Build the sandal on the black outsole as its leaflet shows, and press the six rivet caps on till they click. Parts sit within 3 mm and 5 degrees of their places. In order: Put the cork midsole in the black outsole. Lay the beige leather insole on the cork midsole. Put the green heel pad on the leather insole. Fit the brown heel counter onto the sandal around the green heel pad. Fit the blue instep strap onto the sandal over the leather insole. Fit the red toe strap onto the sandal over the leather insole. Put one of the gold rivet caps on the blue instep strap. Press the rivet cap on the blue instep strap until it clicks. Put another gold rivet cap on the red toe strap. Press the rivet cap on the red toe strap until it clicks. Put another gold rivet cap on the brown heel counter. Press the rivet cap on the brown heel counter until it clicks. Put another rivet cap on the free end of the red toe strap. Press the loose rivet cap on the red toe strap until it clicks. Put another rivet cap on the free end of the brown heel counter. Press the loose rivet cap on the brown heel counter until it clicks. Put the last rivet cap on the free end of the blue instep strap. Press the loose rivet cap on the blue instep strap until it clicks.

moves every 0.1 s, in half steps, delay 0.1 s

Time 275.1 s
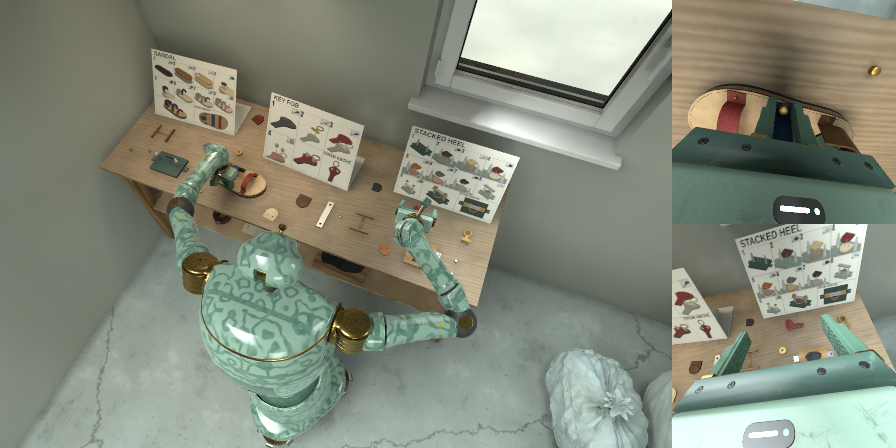C562 R567819437530557576593500464099e586813336 L382892510500600500411500545022e362828440

L500500500500500500478
hold
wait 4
L500494500
L500492500
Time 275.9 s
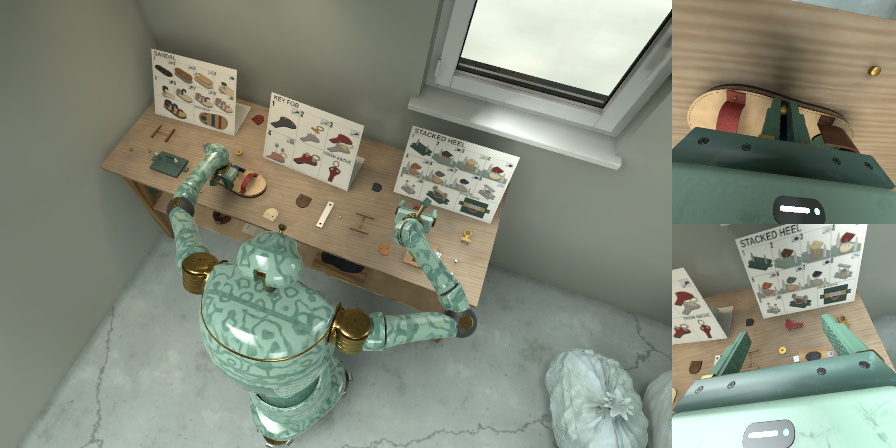C562 R567819437530557576593500464099e586813336 L382892510500600500411500545011e362829440

L500492500
hold
hold
hold
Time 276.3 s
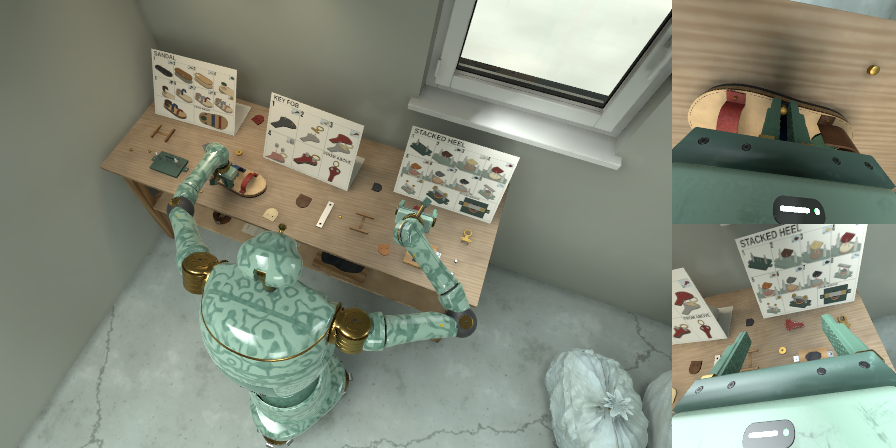C562 R567819437530557576593500464099e586813336 L382891510500600500411500545011e363828441

L501500498
L501504498500500500513
hold
hold
hold
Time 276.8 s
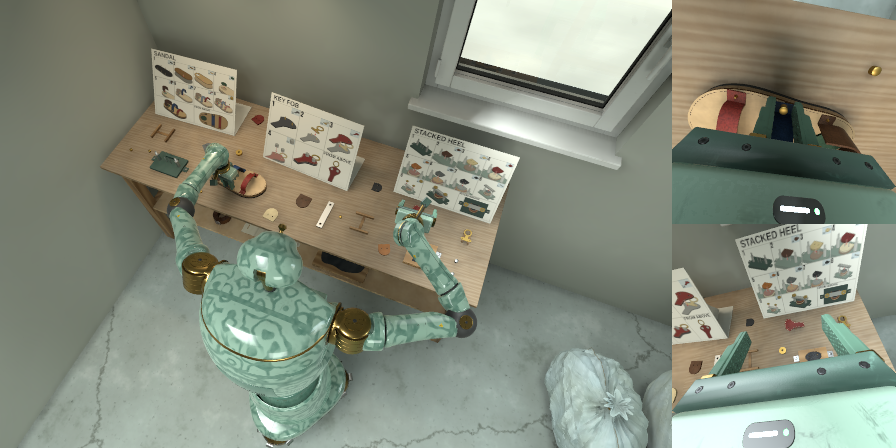C562 R567819437530557576593500464099e586813336 L382892510500600500411500545024e363828441

hold
hold
L498478499
L498458495
L498442480
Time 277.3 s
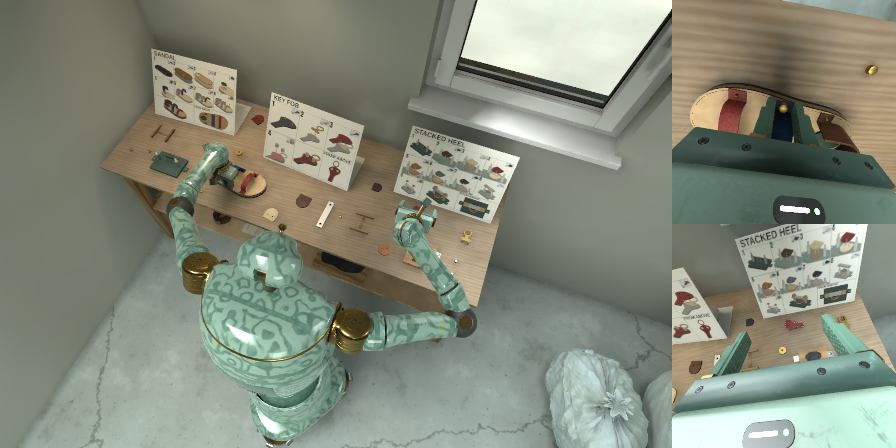C562 R567819437530557576593500464099e586813336 L382889510500600500411500545024e362828441

L497438461
L496434444
L497438442500500500500
L498460461
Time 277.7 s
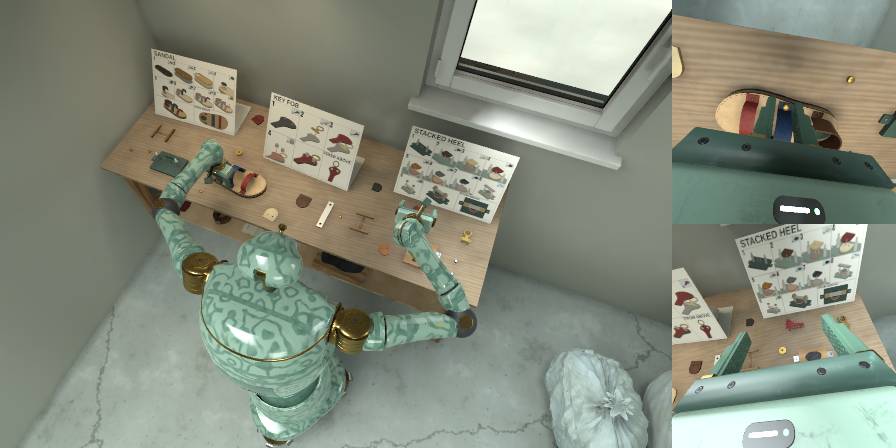C562 R567819437529557576593500464099e586813336 L381875499500600501411500545024e349821434

L499484485
hold
hold
hold
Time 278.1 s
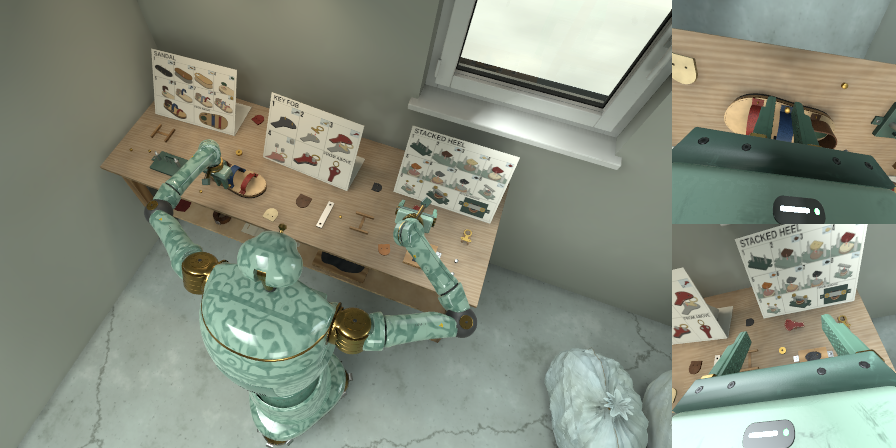C562 R567819437530557576593500464099e586813336 L381873498500600500411500545024e348820433

B501498494
L501500498 B503494484
B505489472
B506484461
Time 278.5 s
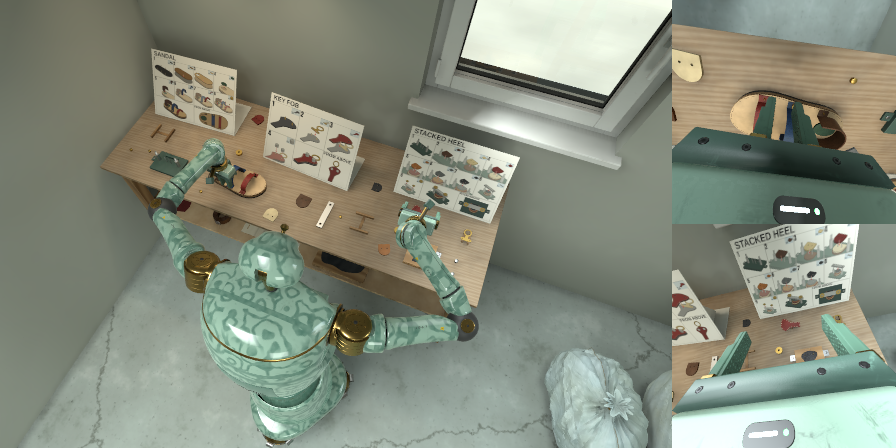C562 R573819432533557575592500460099e588813330 L390873500500600500413500549024e355820438

B508479451
B509476442
B510473435
B511470428
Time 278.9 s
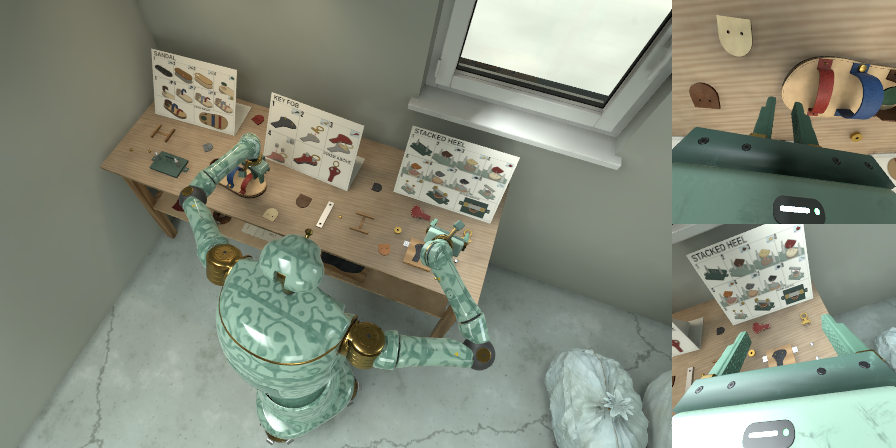C562 R598819409545557569584500446099e597813306 L429873506500600500422500562024e384820450

B512468423
B512467420
B512466419
B512466419
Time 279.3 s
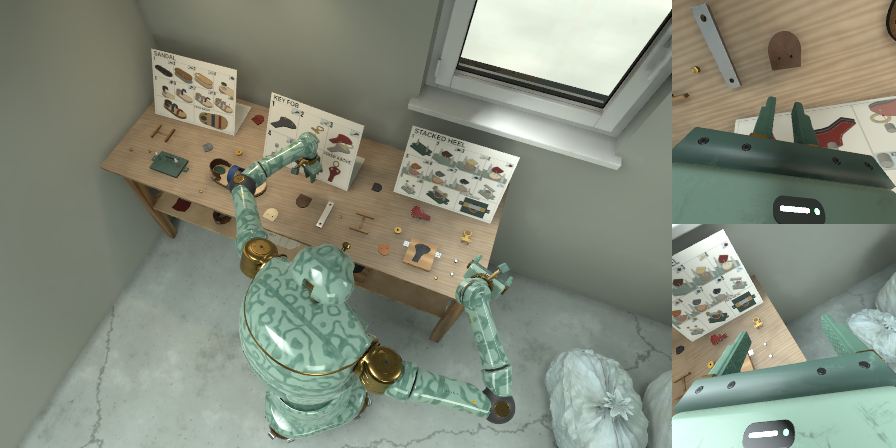C562 R624819376557557558571500430099e601813280 L477873505500600500436500577024e416820458

B512468421
B511469425
B510471431
B510474438
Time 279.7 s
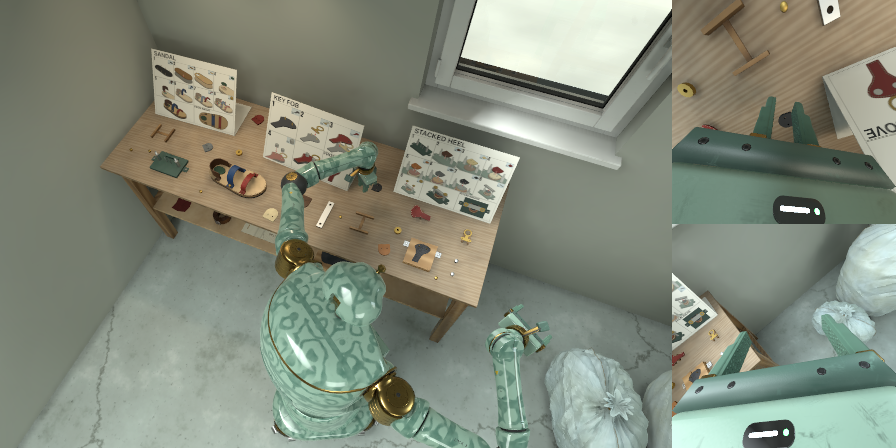C562 R644819333569557544554500416099e600813244 L530873492500600500455500589024e460820460

B509478446
B507482456
B505487467
B504491478
